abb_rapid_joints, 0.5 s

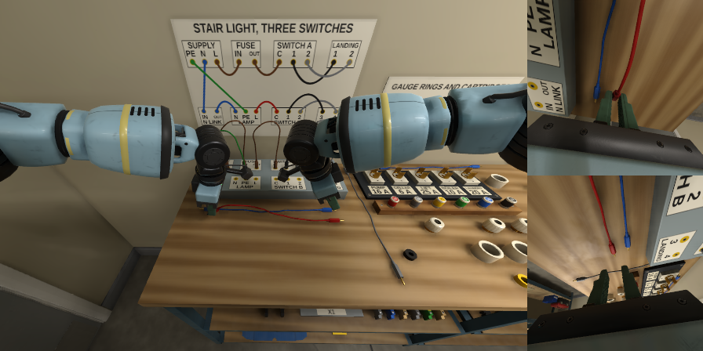R joints 136 19 -119 94 97 -96 -21, 508 -186 96, 0 -51 -86, 100 -1 0, 23. L joints 132 24 -117 96 100 -78 -24, 511 144 58, 0 16 -99, -100 1 0, 12. Torso joints 416. Base. Head 0 42. Camera 193 0 470, 74 0 -67, 0 -100 0
T_ROB_R: MoveAbsJ [135.7,18.5,-119.4,94.4,97.3,-95.5,-20.8], vmax, fine, tool0;
T_ROB_R: g_MoveTo 23.5;
T_ROB_L: MoveAbsJ [132.3,24.2,-116.9,96.2,100.2,-77.6,-23.6], vmax, fine, tool0;
T_ROB_L: g_MoveTo 12.5;
Set_torso [416.3];
Set_base [0.0,0.0,0.0];
Set_head [0.1,41.9];

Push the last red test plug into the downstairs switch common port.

T_ROB_R: MoveAbsJ [131.0,5.4,-124.2,85.2,95.8,-103.9,-18.2], vmax, fine, tool0;
T_ROB_L: MoveAbsJ [131.1,29.6,-113.6,98.2,101.8,-72.9,-26.6], vmax, fine, tool0;
T_ROB_L: g_MoveTo 0.0;
Set_base [0.0,0.2,0.0];
Set_head [0.0,41.9];
